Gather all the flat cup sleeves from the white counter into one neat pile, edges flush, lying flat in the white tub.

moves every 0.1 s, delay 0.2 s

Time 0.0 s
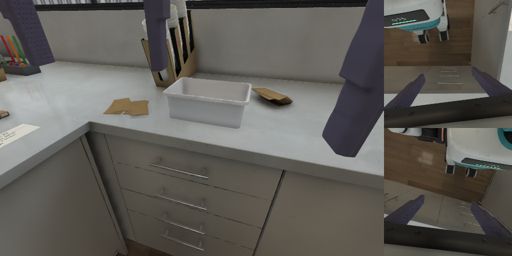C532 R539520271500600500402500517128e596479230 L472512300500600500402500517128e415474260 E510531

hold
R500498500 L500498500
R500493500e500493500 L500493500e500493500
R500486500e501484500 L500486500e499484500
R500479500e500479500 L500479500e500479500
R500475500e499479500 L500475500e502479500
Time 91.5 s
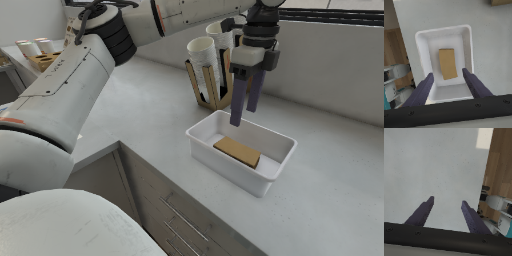C536 R616571263500600500430500428075e602501189 L531565350500600500565500576079e459516339 E545536

hold
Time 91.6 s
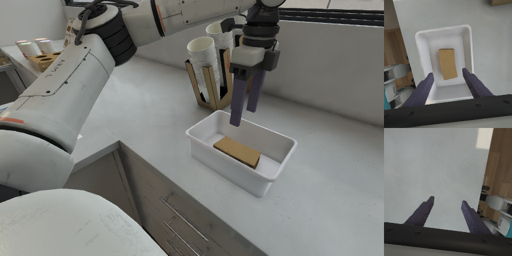C536 R616571263500600500430500428075e602501189 L531565350500600500565500576079e459516339 E545536

done
